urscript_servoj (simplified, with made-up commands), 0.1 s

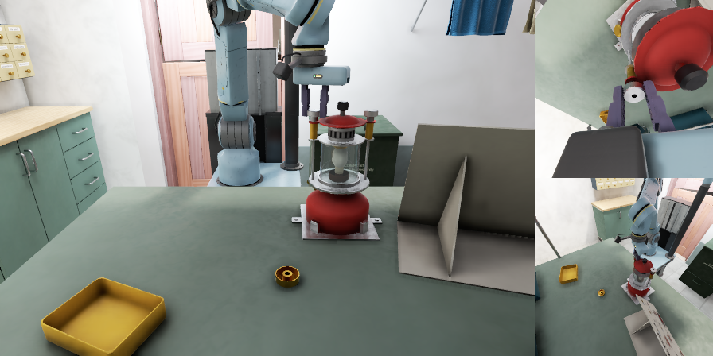R joints 0 17 36 88 -38 92 -149, 474 217 258, 1 0 -100, 36 93 1, 25. Torso joints 391. Base. Camera 1184 180 405, -92 -7 -39, -6 100 -3
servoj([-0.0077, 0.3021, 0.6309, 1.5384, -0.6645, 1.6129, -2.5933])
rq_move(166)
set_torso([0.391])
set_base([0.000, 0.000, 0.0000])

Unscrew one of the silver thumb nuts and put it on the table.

servoj([-0.0247, 0.2927, 0.6049, 1.5480, -0.6509, 1.6050, -2.4502])
rq_move(111)
set_base([0.000, 0.000, 0.0001])
